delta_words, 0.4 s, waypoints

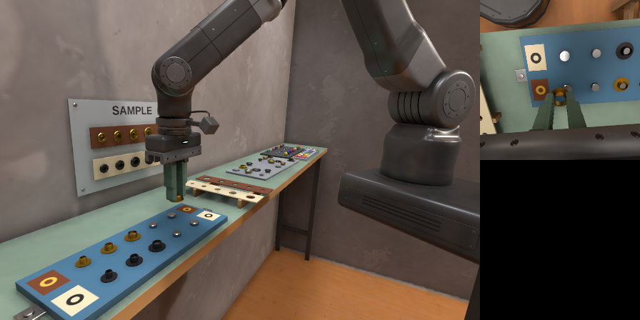R -123 181 485, 1 100 1, -46 1 -89, 17. Base. Camera 244, 1 22 98, 100 -5 0

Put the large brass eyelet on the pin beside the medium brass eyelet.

R left 29 down 18 near 54 tipaway 0 close 17 B500500500
